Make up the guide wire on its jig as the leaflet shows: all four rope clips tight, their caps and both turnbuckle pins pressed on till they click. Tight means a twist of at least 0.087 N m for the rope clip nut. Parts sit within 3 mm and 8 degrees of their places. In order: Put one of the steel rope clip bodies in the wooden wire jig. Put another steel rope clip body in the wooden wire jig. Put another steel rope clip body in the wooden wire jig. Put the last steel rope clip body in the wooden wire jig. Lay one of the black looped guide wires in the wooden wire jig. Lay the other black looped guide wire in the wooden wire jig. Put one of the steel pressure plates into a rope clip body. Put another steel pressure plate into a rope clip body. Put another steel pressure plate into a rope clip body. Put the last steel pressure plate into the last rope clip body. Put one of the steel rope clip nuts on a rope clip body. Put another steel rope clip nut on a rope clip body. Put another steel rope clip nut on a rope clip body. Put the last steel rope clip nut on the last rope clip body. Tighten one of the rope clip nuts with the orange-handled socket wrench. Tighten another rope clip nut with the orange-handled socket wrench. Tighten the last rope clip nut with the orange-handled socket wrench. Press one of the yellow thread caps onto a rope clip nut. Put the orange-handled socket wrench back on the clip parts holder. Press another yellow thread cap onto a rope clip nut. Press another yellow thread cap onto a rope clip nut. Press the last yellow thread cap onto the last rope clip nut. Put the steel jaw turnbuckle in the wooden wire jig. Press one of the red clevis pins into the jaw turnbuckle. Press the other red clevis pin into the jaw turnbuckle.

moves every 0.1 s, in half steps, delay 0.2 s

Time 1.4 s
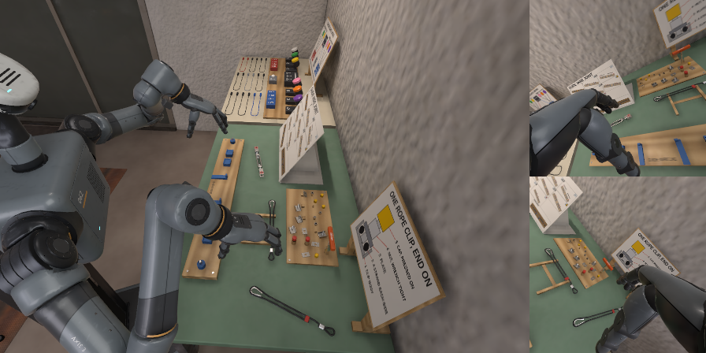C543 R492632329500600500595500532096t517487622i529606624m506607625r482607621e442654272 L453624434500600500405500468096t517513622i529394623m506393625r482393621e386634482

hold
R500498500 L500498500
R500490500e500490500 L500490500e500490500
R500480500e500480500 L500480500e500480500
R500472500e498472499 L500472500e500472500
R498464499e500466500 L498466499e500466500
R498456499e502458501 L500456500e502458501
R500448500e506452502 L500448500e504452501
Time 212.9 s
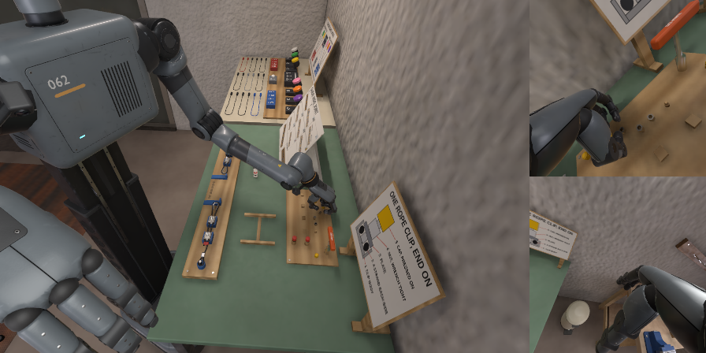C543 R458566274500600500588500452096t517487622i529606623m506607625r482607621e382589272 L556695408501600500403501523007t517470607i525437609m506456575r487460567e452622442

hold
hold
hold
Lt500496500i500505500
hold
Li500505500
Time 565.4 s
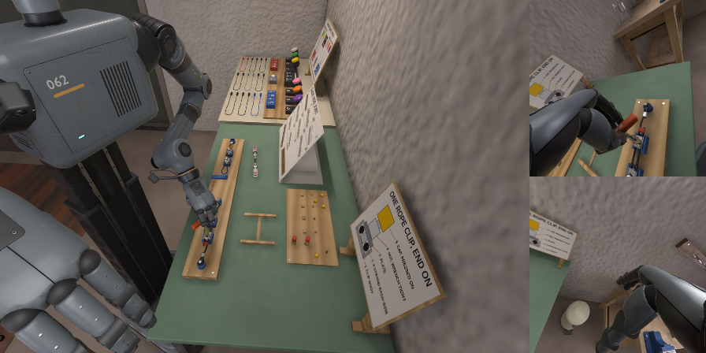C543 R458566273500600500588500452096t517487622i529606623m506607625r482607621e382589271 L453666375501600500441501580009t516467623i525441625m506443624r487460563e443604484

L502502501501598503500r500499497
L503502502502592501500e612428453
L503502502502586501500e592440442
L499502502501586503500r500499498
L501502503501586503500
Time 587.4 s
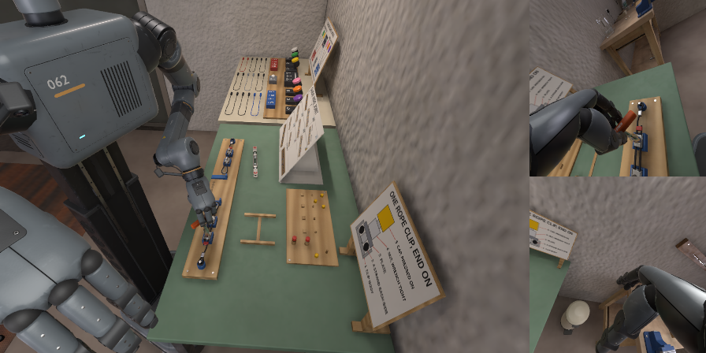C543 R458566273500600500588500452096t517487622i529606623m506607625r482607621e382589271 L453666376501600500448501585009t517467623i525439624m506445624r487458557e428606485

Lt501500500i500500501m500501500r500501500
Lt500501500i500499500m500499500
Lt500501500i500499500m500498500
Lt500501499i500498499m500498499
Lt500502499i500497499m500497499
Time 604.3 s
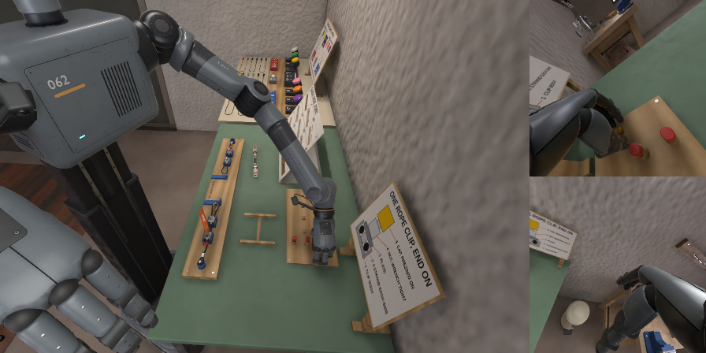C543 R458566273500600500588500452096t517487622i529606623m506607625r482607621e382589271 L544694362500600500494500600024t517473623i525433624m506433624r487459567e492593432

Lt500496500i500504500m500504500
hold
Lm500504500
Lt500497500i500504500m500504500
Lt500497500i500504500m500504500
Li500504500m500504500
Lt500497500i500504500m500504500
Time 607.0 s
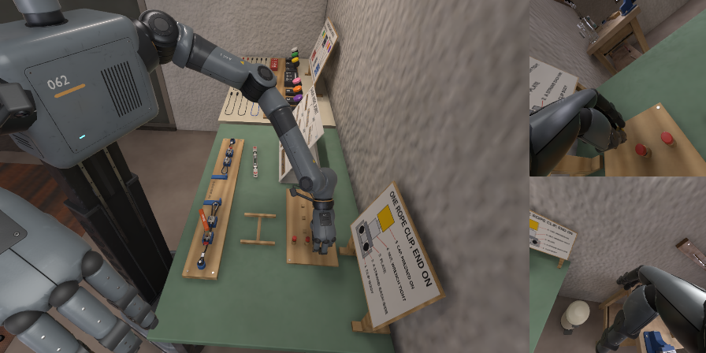C543 R458567273500600500588500452096t517487622i529606623m506607625r482607621e381589271 L541683367501600500490500599005t517465623i524444625m506443624r487458557e496580449

L436496592499480502500
L434500591499480502500
L437498590499480502500
L442498593500480500500
L441500595500480500500
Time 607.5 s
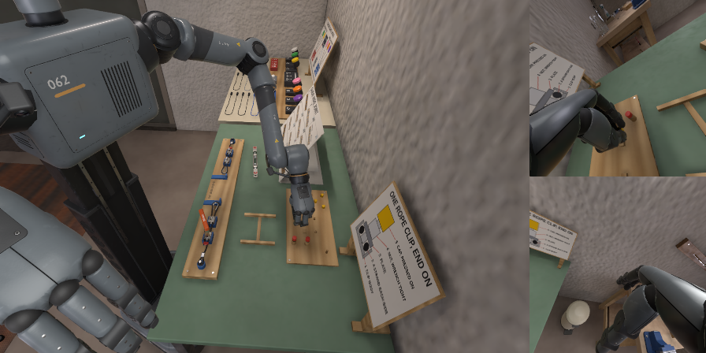C543 R459567273500600500588500452096t517487622i529606623m506607625r482607621e382589271 L526680390500600500472500596004t517464623i524444624m506443624r486457556e484575476

L441500595500480500500
L442500593500480500500
L443502594500480500500
L442502596500480500500
L441502595501480498500
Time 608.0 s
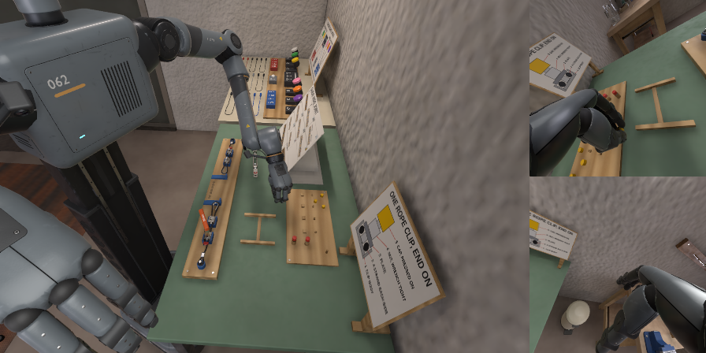C543 R458566273500600500588500452096t517487622i529606623m506607625r482607621e382589271 L510678414500600499455500589004t517464623i524444624m506443624r486457556e460574496

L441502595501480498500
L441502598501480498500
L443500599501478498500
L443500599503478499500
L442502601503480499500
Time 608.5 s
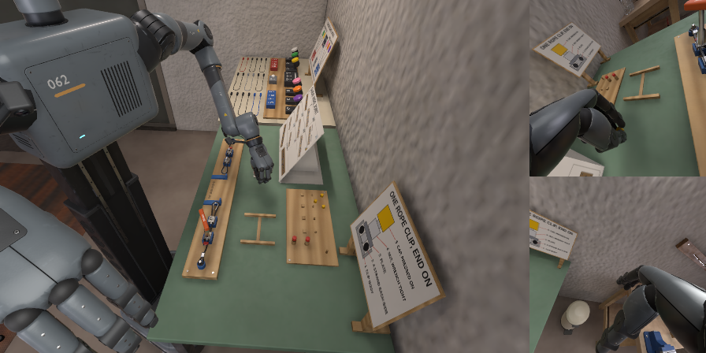C543 R458566273500600500588500452096t517487622i529606623m506607625r482607621e382589271 L494678439500600498439501579004t517464623i524444624m506443624r486457556e432569505

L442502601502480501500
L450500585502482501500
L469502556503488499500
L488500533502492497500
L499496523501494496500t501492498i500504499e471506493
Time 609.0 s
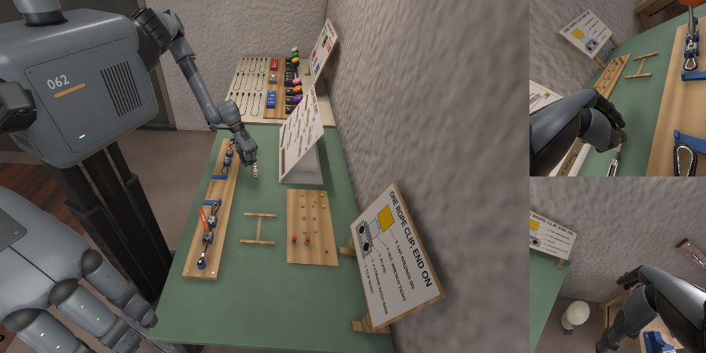C543 R458566273500600500588500452096t517487622i529606623m506607625r482607621e382589271 L481677460500600498427501569004t517464623i524444624m506443624r486457556e414563506

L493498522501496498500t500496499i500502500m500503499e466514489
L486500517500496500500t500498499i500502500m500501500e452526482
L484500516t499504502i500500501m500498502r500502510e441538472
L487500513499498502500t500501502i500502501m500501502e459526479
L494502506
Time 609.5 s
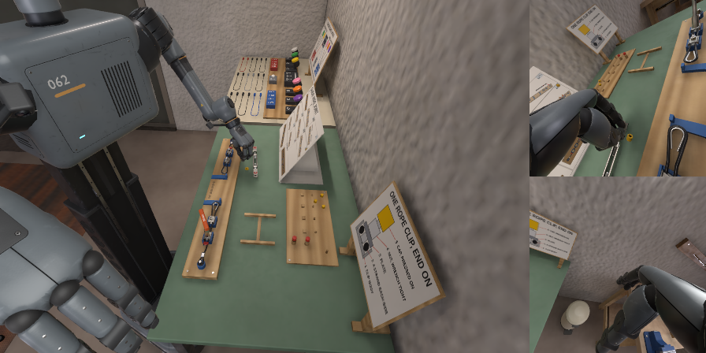C543 R459567273500600500588500452096t517487622i529606623m506607625r482607621e382589271 L478677466502600499424503565000t517459622i524446624m506448623r486458556e401568502

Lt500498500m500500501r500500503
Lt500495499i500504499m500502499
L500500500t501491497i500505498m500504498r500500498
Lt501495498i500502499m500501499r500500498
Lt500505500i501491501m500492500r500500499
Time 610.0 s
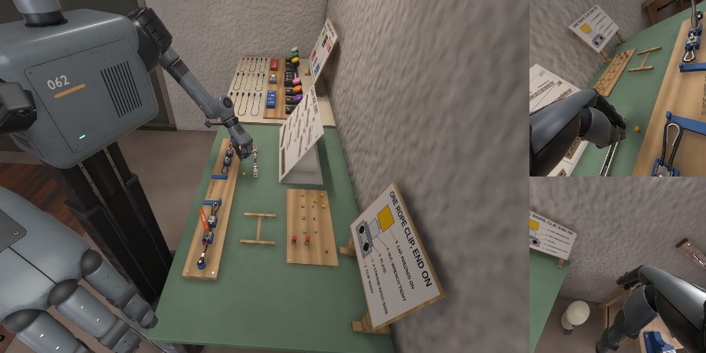C543 R459567273500600500588500452096t517487622i529606623m506607625r482607621e382589271 L477677468502600499423502564000t517459624i524448625m506448625r487460566e399569501

Lt500514500i501486500m500487500r500500502
L500500500t500515501m500485501
Li501491499
hold
Lt500502500m500498500
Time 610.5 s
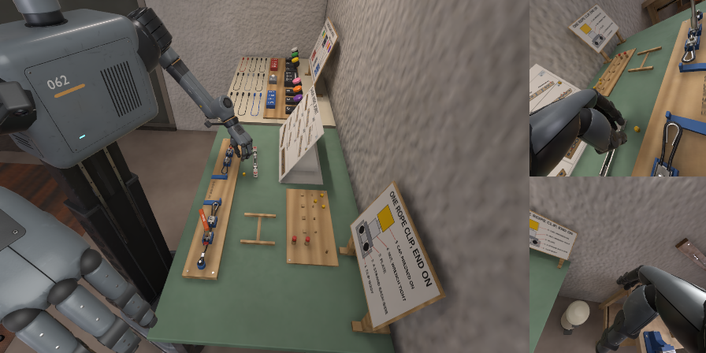C543 R458566273500600500588500452096t517487622i529606623m506607625r482607621e382589271 L477677468502600498423502564016t517469623i525437625m506438624r487460566e399569501

Li500499500
hold
hold
hold
L503486495t500499500i500501500m500501500e476514486
L504478493500502500500e464526475
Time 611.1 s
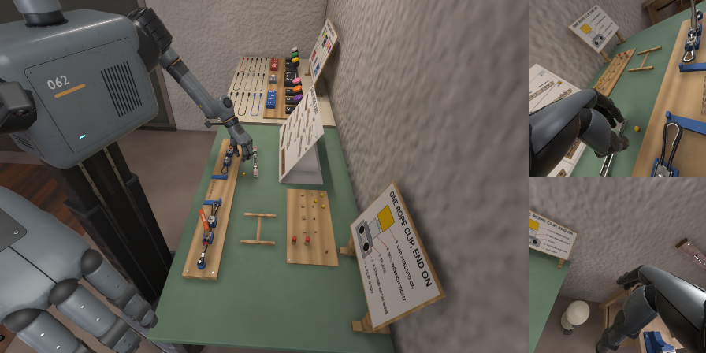C543 R458566273500600500588500452096t517487622i529606623m506607625r482607621e382589271 L477677468502600498423502564025t517474624i525432625m506432625r487460567e399569501

L504492493500510500500e484526484
L506510492500522500500e514524497
L508520491501530503500e528524505
L510522492501534503500e533524505
L510524492500536500500e535524505
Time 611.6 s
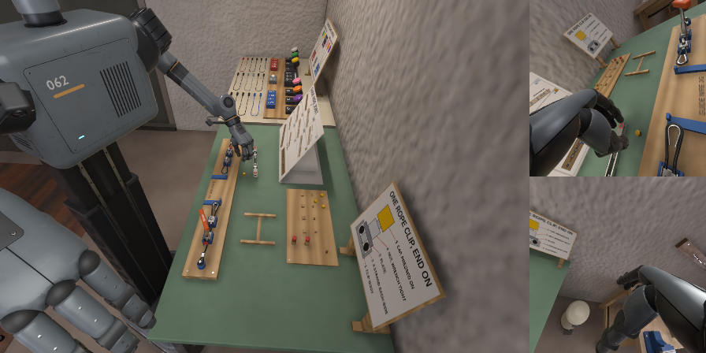C543 R458566273500600500588500452096t517487622i529606623m506607625r482607621e382589271 L478676465501600499433502574024t517473624i525433624m506433625r487460567e397575498

L507522493500536500500e538522504
L506522492502536501500
L504522493502532501500
L505522496502524501500
L503520495500516500500
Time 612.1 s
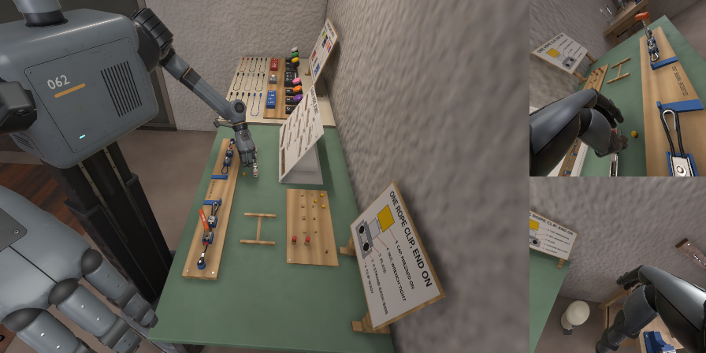C543 R458566273500600500588500452096t517487622i529606623m506607625r482607621e382589271 L480683464501600499461501592024t517473624i525433624m506433625r487460567e407582499

L502510497500510500500
hold
hold
hold
hold
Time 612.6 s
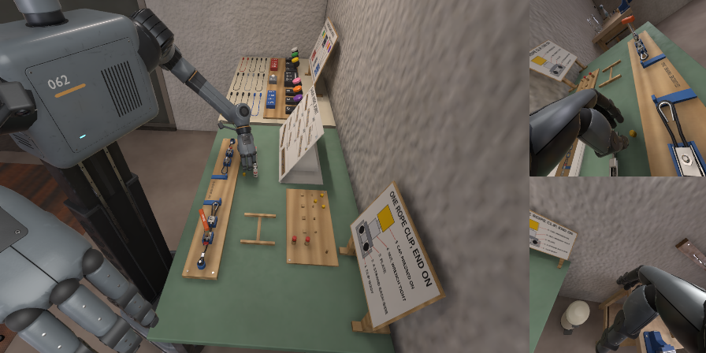C543 R458566273500600500588500452096t517487622i529606623m506607625r482607621e382589271 L481685463500600499469501595024t517473624i525433624m506433625r487460567e410583499

hold
L496510499
L492520497
L491522496
L492520497
L496522499
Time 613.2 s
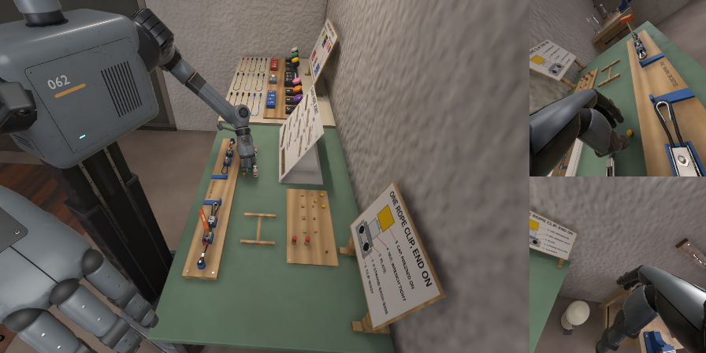C543 R458566273500600500588500452096t517487622i529606623m506607625r482607621e382589271 L480688463500600499469501595024t517473624i525433624m506433625r487460567e410585498

L498522499
L500520500
L500518500
L500514500
L500510500
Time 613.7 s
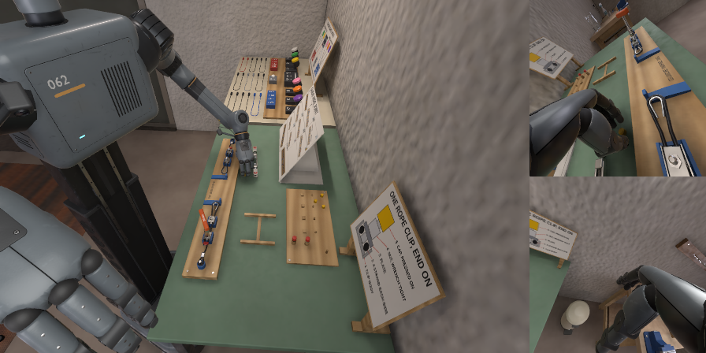C543 R458566273500600500588500452096t517487622i529606623m506607625r482607621e382589271 L479693462500600499469501595024t517473624i525433624m506433625r487460567e410589496

L500506500
hold
hold
Lt500495500i500504500m500505500
hold
Lt500494500i500505500m500506500
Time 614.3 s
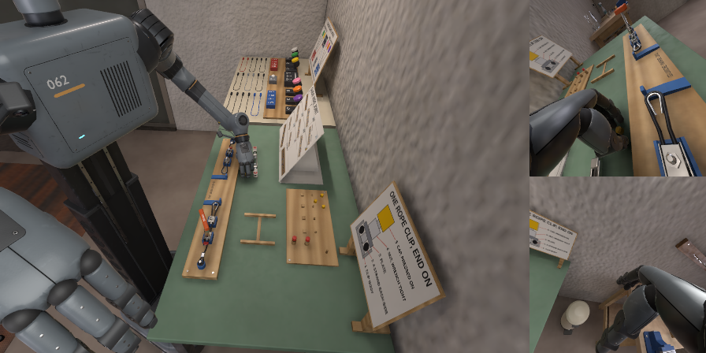C543 R458566273500600500588500452096t517487622i529606623m506607625r482607621e382589271 L479695462500600500469501595024t517473624i525433625m506433625r487460567e411590495

Lt500493500i500505500m500506500
Lt500493499i500505500m500506500
Lt500492499i500505500m500506500
Lt501493499i500505500m500506500
Lt501499500i500505500m500506500
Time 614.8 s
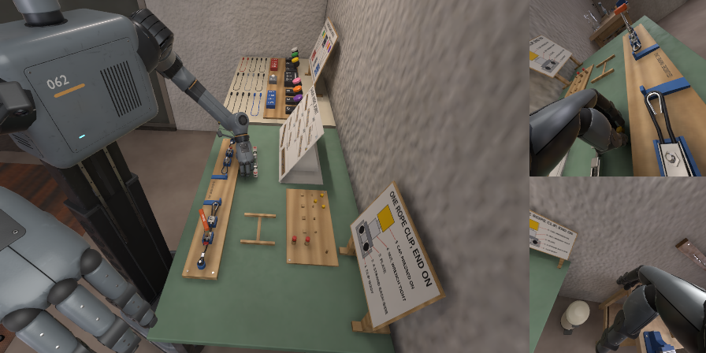C543 R458566273500600500588500452096t517487622i529606623m506607625r482607621e382589271 L479695463500600500469500595009t516467624i525441625m506443625r487460567e411590495

Lt501495498i500501499m500502498
Lt501491497i500503498m500502497r500500498
Lt501485495i500504498m500503497r500500497
Lt501487496
Lr500500497
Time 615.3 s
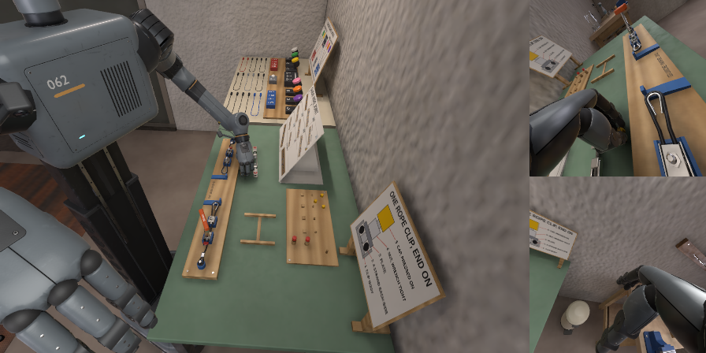C543 R458566273500600500588500452096t517487622i529606623m506607625r482607621e382589271 L479695462500600500469500595005t517466624i524443624m506445624r487459566e411590495

Lt502489497m500505498r500500497
hold
Lr500500497
hold
Lt501495499i500503499m500502499r500500499
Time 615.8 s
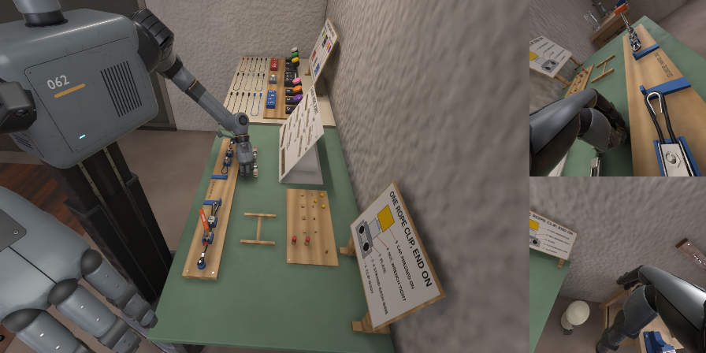C543 R458566273500600500588500452096t517487622i529606623m506607625r482607621e382589271 L479695462500600499469501595004t516464623i524443625m506445624r487459562e411590495

Lt499500500i500501500m500501500r500500502
Lt500501500i500499500m500499500r500500502
Lt500502500i500498500m500498500
Lt500502500i500497500m500497500
Lt500503500i500497500m500497500
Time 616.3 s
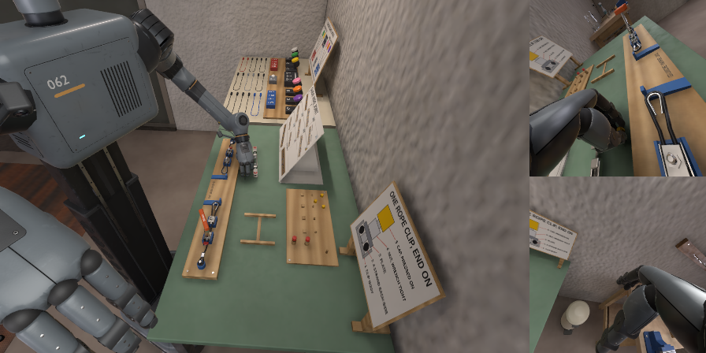C543 R458566273500600500588500452096t517487622i529606623m506607625r482607621e382589271 L479695462500600499469501595006t516466624i524442625m506444625r487459561e411590495

Lt500510500i501491500m500489500r500500502
Lt501511500i501490500r500500503
Lt501511500i501491500m500493500r500500504
Lt501508500i501494500
Lr500500502
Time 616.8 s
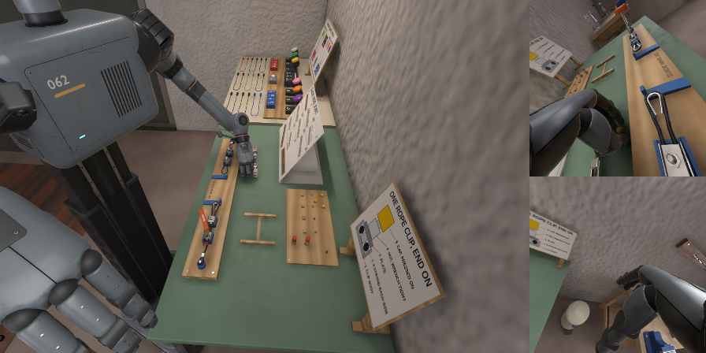C543 R458566273500600500588500452096t517487622i529606623m506607625r482607621e382589271 L479696462500600499469501595021t516472623i525434625m506435625r487459563e411590495

Lt500499500i500499500
Lt500495500i500501500m500502499
Lt500490499i500503500m500504499r500500498
Lt500487498i500505499m500505498r500500497
L501492498i500505499m500504499
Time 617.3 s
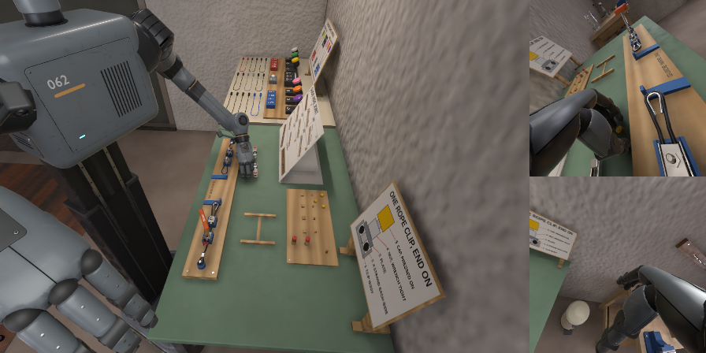C543 R458566273500600500588500452096t517487622i529606623m506607625r482607621e382589271 L479696463500600500469501595027t517475623i526430624m506434624r487459566e411590495

L503478499t500493498i500504499r500500497
L504466501t500506502i500499501m500496502r500500503
L504470501
hold
Lm500498500
